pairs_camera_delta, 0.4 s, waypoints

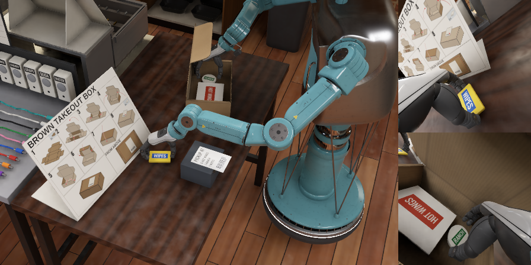R 38 -229 2007, -3 80 59, -100 -6 3, 67, tips 15 6 124, 21 88 126, 4 87 125. L -134 77 1732, -1 71 70, 100 2 0, 70, tips 15 -6 125, 21 -91 126, 4 -91 125. Base. Camera 2078, 2 -71 -71

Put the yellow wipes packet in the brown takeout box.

R: position x=+26 y=-80 z=-34 rotation rx=-4.6 ry=-3.8 rz=-4.7 grip=+5 thumb thumb_x=+0 thumb_y=-3 thumb_z=+0 index index_x=+0 index_y=+3 index_z=+0 middle middle_x=+0 middle_y=+3 middle_z=+0 | L: position x=+4 y=-48 z=-45 rotation rx=+0.1 ry=+0.0 rz=+0.0 grip=-15 thumb thumb_x=+0 thumb_y=-13 thumb_z=+0 index index_x=+0 index_y=+8 index_z=+0 middle middle_x=+0 middle_y=+5 middle_z=+0 | base forward=+0 left=+0 turn_left=+0.0
